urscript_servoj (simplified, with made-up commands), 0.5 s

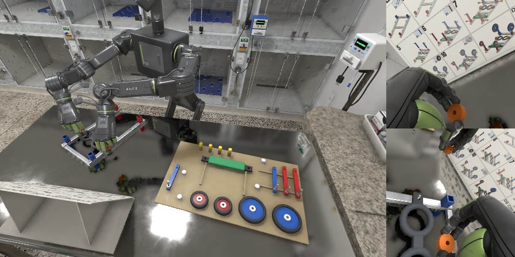R joints 71 17 -55 70 72 -73 -18, 596 -20 95, 0 1 -100, 50 87 1, 19, tips 15 26 124, 24 59 126, 6 61 125, -10 43 56, -22 42 50. L joints 98 30 -98 84 60 -86 90, 611 188 121, 0 0 -100, -82 -57 0, 19, tips 15 -28 124, 24 -63 125, 7 -61 126, -10 -43 56, -22 -42 51. Torso joints 438. Base. Camera 870 755 725, -61 -39 -69, -54 84 1
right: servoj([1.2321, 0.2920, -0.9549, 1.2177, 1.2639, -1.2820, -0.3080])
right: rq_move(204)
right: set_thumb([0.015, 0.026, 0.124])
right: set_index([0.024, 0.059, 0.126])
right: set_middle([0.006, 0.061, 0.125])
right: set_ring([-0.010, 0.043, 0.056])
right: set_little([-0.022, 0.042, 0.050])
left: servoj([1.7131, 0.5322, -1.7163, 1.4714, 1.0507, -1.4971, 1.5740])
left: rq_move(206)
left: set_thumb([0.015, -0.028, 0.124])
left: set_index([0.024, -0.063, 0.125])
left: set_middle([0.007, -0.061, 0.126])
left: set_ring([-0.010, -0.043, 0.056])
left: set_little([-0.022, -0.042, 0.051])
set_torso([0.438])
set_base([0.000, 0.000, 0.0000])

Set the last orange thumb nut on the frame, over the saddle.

right: servoj([1.2121, 0.3728, -0.9036, 1.2231, 1.3993, -1.3649, -0.5439])
right: rq_move(243)
right: set_thumb([0.017, 0.043, 0.119])
right: set_index([0.022, 0.050, 0.123])
right: set_middle([0.006, 0.053, 0.122])
right: set_ring([-0.011, 0.043, 0.055])
left: servoj([1.6832, 0.4030, -1.7023, 1.4836, 1.0423, -1.6311, 1.7772])
left: rq_move(245)
left: set_thumb([0.017, -0.045, 0.119])
left: set_index([0.022, -0.051, 0.121])
left: set_middle([0.006, -0.054, 0.122])
left: set_ring([-0.010, -0.043, 0.055])
left: set_little([-0.021, -0.042, 0.051])
set_base([0.000, 0.000, -0.0001])
